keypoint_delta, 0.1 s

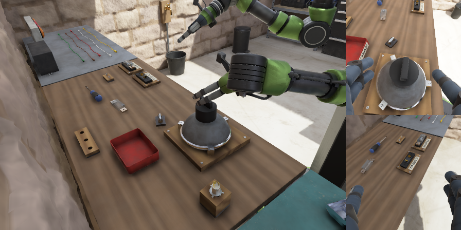R 41 305 1003, -70 65 30, 39 0 92, 126, tips 0 -75 146, 12 74 147, -12 74 147. L 97 373 612, -45 67 59, 80 0 60, 95, tips 0 56 146, 12 -55 147, -12 -55 147. Camera 589, -4 59 80, 100 7 0

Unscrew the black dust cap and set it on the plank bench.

R500501500 L484534510519499497517500528t500496500i500504500m500504500
